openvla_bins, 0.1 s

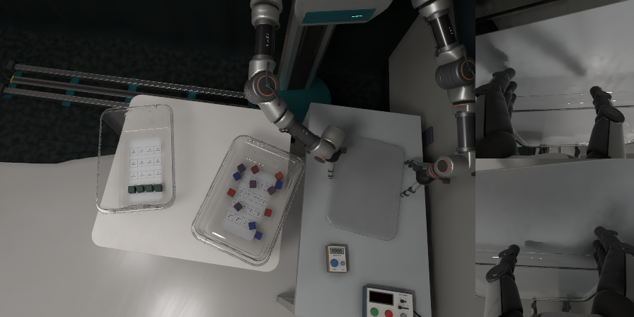R 411 12 1404, 24 39 89, 14 -92 37, 122, tips 0 -69 146, 23 70 146, 0 70 146, -23 75 145. L 731 91 1370, -17 28 94, -40 86 -33, 122, tips 0 70 146, 23 -70 147, 0 -70 147, -23 -74 146. Base. Camera 2010, 0 -34 -94

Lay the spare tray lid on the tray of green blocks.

126 124 118 127 130 128 253 128 128 128 128 128 128 128 128 128 128 128 128 127 124 117 129 125 129 252 128 128 128 128 128 128 128 128 128 128 128 128 128 128 128
